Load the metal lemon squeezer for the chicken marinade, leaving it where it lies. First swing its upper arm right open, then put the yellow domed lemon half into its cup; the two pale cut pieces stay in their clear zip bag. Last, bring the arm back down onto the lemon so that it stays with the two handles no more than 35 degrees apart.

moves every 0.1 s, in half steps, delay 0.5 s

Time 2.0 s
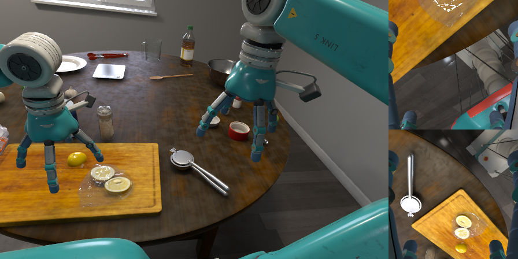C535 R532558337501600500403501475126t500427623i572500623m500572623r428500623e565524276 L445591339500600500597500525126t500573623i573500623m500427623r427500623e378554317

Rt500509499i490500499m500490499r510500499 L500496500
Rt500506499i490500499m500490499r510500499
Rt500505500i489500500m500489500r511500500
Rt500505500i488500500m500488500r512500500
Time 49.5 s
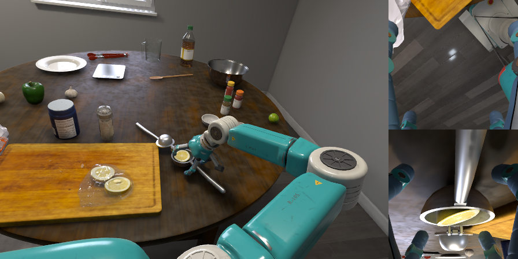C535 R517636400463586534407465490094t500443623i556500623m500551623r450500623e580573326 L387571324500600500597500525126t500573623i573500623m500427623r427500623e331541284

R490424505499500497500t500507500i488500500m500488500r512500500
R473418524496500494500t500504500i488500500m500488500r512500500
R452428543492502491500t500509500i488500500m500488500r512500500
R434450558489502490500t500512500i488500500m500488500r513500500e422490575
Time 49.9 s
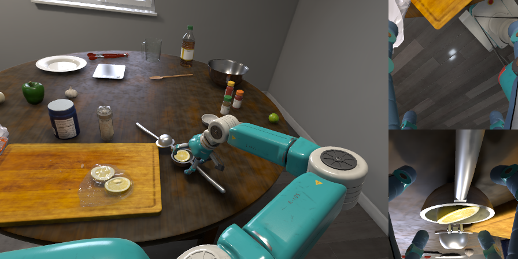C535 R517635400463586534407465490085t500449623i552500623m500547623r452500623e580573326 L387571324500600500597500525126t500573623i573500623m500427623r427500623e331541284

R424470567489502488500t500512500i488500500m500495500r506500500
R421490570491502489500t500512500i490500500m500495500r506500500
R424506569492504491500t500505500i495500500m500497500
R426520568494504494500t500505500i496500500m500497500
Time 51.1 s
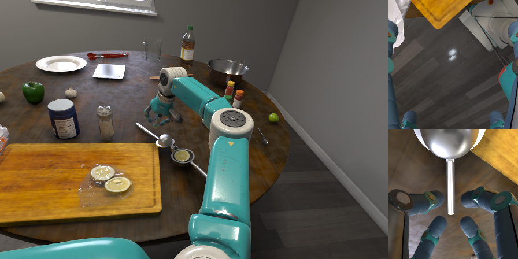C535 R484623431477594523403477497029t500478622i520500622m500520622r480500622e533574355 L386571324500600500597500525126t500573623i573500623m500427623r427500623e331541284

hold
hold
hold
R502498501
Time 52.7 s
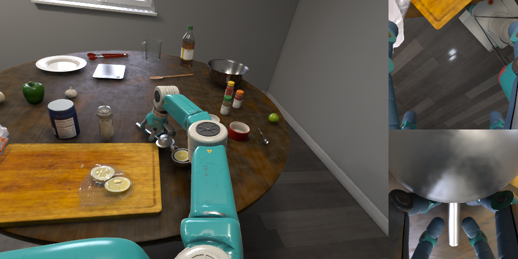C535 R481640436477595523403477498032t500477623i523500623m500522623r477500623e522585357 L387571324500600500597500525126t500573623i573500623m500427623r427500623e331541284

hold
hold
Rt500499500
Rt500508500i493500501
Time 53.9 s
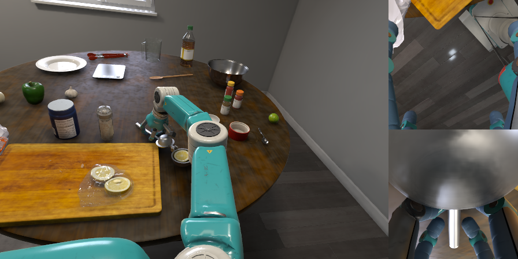C535 R481641436477595523403477498021t500488624i516500624m500522623r477500623e522586357 L387571324500600500597500525126t500573623i573500623m500427623r427500623e331541284

Ri491500496
Ri494500496
Ri497500498
hold
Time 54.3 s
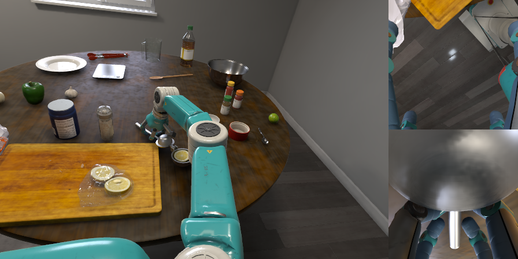C535 R481641436477595523403477498020t500489624i513500624m500522623r477500623e522586357 L387571324500600500597500525126t500573623i573500623m500427623r427500623e331541284

R500490500500502500500
R501480503500506500500
R501462504500508500500
R501446503
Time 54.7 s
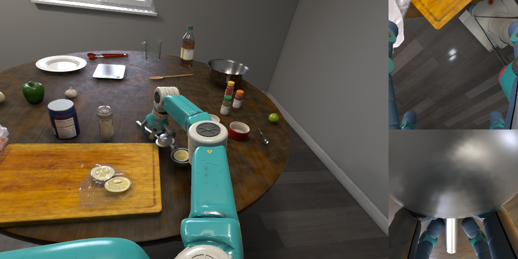C535 R481641436477595523403477498020t500489624i508500621m500522623r477500623e522586357 L387571324500600500597500525126t500573623i573500623m500427623r427500623e331541284

R501434498499502497500
R506428494i505500502
R510428489497500497500i508500504
R516432484496500494500i511500505
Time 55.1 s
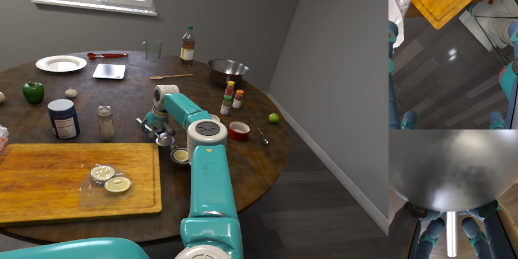C535 R481638436478595524403477500020t500489625i508500621m500522623r477500623e522585357 L387571324500600500597500525126t500573623i573500623m500427623r427500623e331541284

R516444484496500494500i510500504
R514458484495498496500i504500502
R508474488i497500498
R504486493i489500495
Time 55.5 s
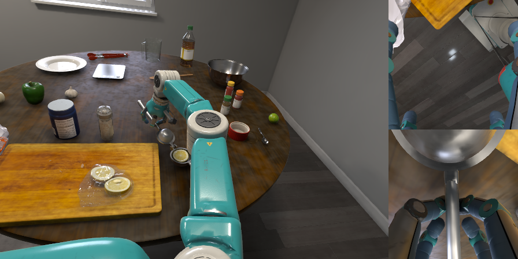C535 R481625436479595523402478502021t500488625i510500622m500522623r477500623e521578357 L387571324500600500597500525126t500573623i573500623m500427623r427500623e331541284

Ri486500494
Ri484500493
Ri484500492
Ri484500492m500493501r507500501
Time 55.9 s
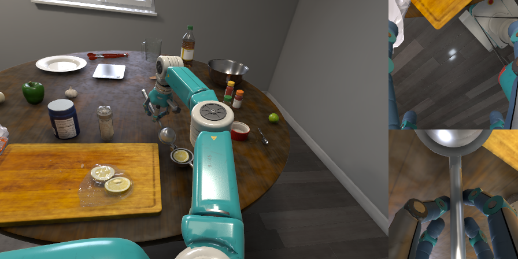C535 R484615433482596520402481503020t500489624i520500627m500522623r477500623e522572356 L387571324500600500597500525126t500573623i573500623m500427623r427500623e331541284

hold
Ri484500491m500492500r508500500
Ri485500492m500493499r507500499
hold
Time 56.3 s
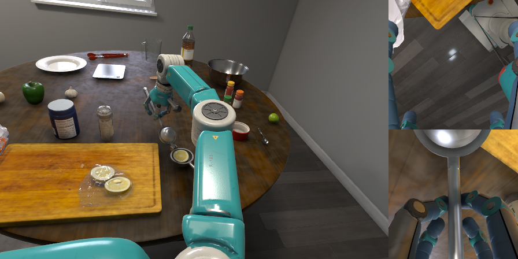C535 R485614433482596519402481502020t500489625i515500625m500522623r477500623e523571356 L387571324500600500597500525126t500573623i573500623m500427623r427500623e331541284

hold
hold
hold
hold
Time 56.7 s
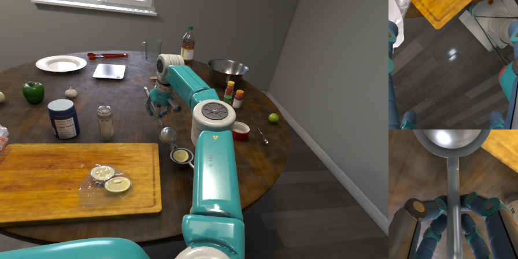C535 R485614433482596519402481502014t500488625i513500624m500516624r484500624e523571356 L387571324500600500597500525126t500573623i573500623m500427623r427500623e331541284

hold
Rt500490498i507500500
hold
Rt500490497i507500499
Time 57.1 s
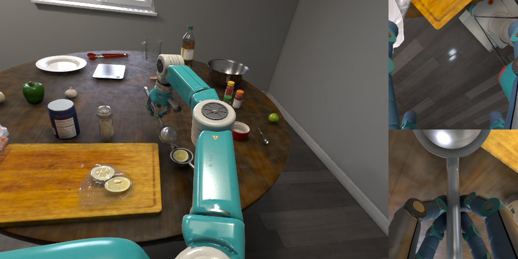C535 R485614433482596519402481502011t500488625i512500624m500512623r488500623e523571356 L387571324500600500597500525126t500573623i573500623m500427623r427500623e331541284

Rt500488498i507500499
Rt500490500i509500500r501500500
Rt500495502i506500501
Ri503500501r502500499
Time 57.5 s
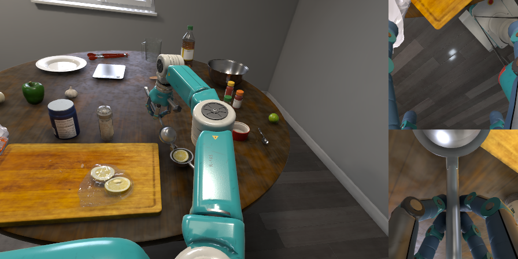C535 R485614433482596519402481502015t500484624i514500623m500512623r488500623e523571356 L387571324500600500597500525126t500573623i573500623m500427623r427500623e331541284

Ri500500501r503500499
Rr503500498
Rt500501500r503500498
hold
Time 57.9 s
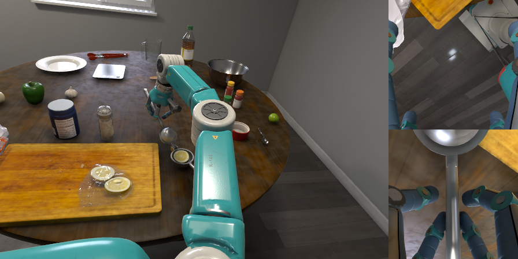C535 R485614433482596519402481502028t500470622i523500623m500512623r488500624e522571356 L387571324500600500597500525126t500573623i573500623m500427623r427500623e331541284

Rr500500499
R501494498r499500501
R502484494r497500502
R503468491r496500503
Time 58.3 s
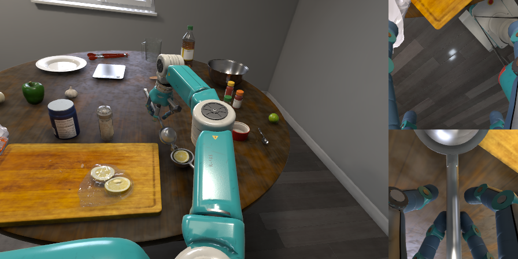C535 R485614433482596519402481502028t500471624i524500624m500512623r489500623e522571356 L387571324500600500597500525126t500573623i573500623m500427623r427500623e331541284

R510448482r499500501
R517434476501498498500m500499499
R526426473498498495500m500498499r503500498
R529426470492500493500r504500496
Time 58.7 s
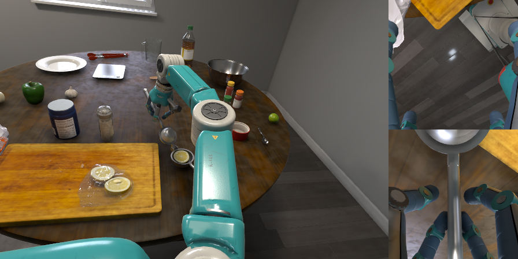C535 R485614433482596519402481502027t500472624i524500624m500512623r489500623e522571356 L387571324500600500597500525126t500573623i573500623m500427623r427500623e331541284

R530434468491500490500m500499500r503500498
R533440467491500490500m500501500
R529454470492500491500m500501500r499500501
R520468477494500494500
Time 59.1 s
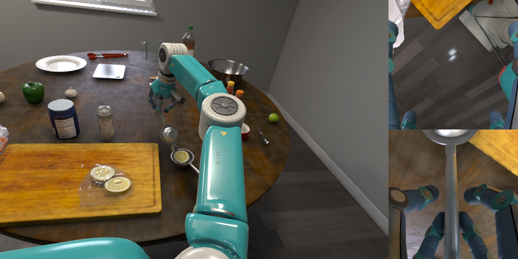C535 R487603429483597519402482502027t500472624i524500624m500512623r487500624e526566355 L387571324500600500597500525126t500573623i573500623m500427623r427500623e331541284

R508484488
hold
R501498498
hold
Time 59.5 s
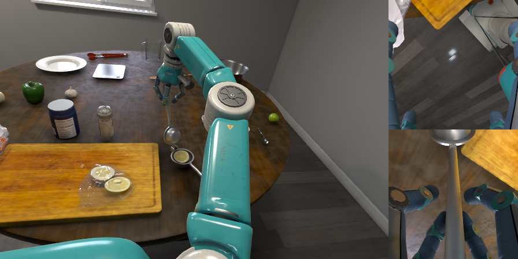C535 R494590422489599513401488503026t500472624i524500624m500511623r490500622e528558353 L387571324500600500597500525126t500573623i573500623m500427623r427500623e331541284

Rt500510499i491500499
Rt500515499i491500499
Ri491500499
Rt500507500i495500500
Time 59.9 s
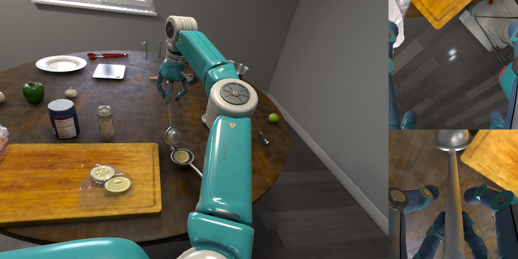C535 R495588420491599510401490503027t500472624i524500624m500512623r489500623e529556352 L387571324500600500597500525126t500573623i573500623m500427623r427500623e331541284

Rt500504500i494500500
Rt500506500i492500499m500499501r500500501
Rt500507499i490500498
Rt500508497i488500496m500497500r501500500
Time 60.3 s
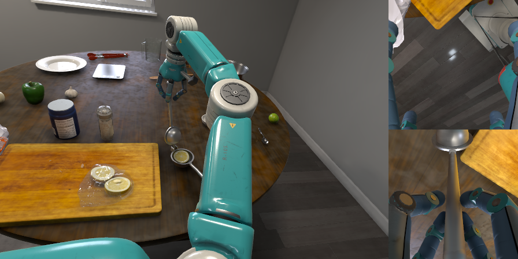C535 R495588420491599510401490503016t500482623i517500623m500512623r489500623e529556352 L387571324500600500597500525126t500573623i573500623m500427623r427500623e331541284

Rt500508495i488500494m500496499r503500499
Rt500508494i491500495m500494497r504500498
hold
hold
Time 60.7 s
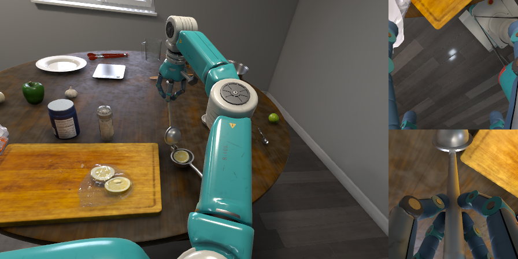C535 R495587420491599510401490503014t500486625i515500625m500513624r487500624e529556352 L387571324500600500597500525126t500573623i573500623m500427623r427500623e331541284

hold
R508492488500498500500
R519490477
R536488462
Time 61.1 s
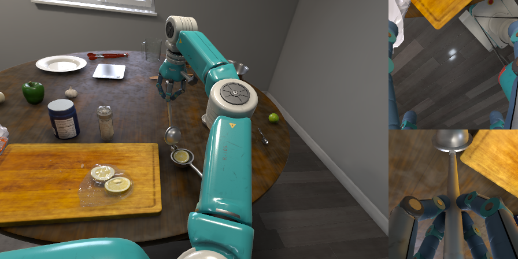C535 R495588420491599510401490503013t500487623i514500624m500513624r487500624e529556352 L387571324500600500597500525126t500573623i573500623m500427623r427500623e331541284

R550490447499500497500
R557494439
R559500440500500500500t500501500i499500498m500500499r500500499
R558508442
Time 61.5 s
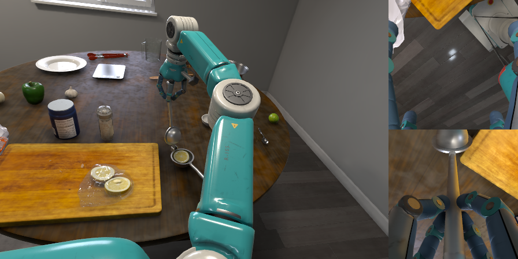C535 R496587419491599510400490503013t500486623i514500624m500512624r488500624e530556351 L386571324500600500597500525126t500573623i573500623m500427623r427500623e331541284

R553514444r501500500
R540514459500498500500t500503499i496500497
R524510474t500505498i494500496m500498500r502500500
R511504487500500500500t500506497i493500496m500498501r503500500
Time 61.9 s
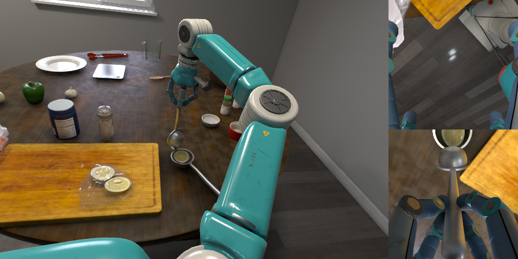C535 R506587408492599510400491503012t500486623i514500624m500512623r488500623e546555346 L387571324500600500597500525126t500573623i573500623m500427623r427500623e331541284

hold
hold
Rt500501499i498500500m500499499r500500499
Rt500502499i496500501m500507500r493500500
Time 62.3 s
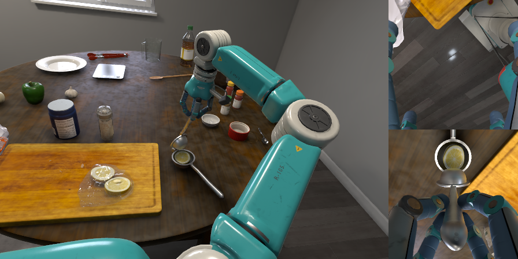C535 R516590398491599510400491502014t500485624i515500623m500512623r488500623e562556338 L387571324500600500597500525126t500573623i573500623m500427623r427500623e331541284

Rt500503498i494500500
Rt500505498i492500500m500507500r493500500
Ri493500498m500509500r491500500
hold
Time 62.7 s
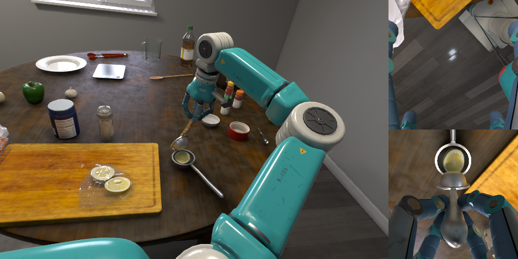C535 R517591397491599510400490502013t500486624i515500623m500513624r488500624e564557336 L387571324500600500597500525126t500573623i573500623m500427623r427500623e331541284

Rt500499501i501500498m500504501r496500501
Rt500497501i507500500
Ri507500500
Ri508500500
